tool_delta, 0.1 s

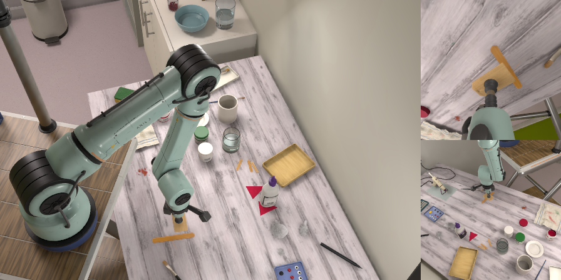R -74 1353 649, 0 100 0, -21 0 -98, 0. Camera 1403, 1 82 58, 100 -2 0

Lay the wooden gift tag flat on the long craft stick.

R492531506500500500500
